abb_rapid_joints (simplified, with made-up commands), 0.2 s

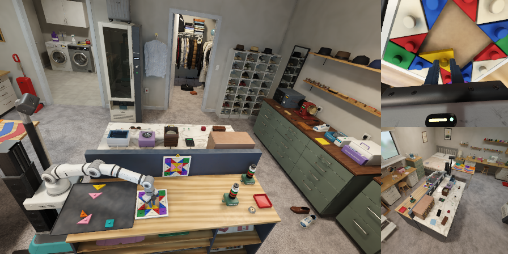R joints 17 61 39 -5 70 32, 795 -251 36, 13 -13 -98, 74 67 0, 21. Torso joints 359. Base. Camera 801 -1061 1255, 20 83 -53, 98 -16 13
MoveAbsJ [17.4,61.4,39.3,-5.5,70.0,31.8], v10, fine, tool0;
g_MoveTo 20.7;
Set_torso [359.4];
Set_base [0.0,0.0,0.0];

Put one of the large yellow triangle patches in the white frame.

g_MoveTo 27.6;
Set_base [-0.1,0.0,0.0];
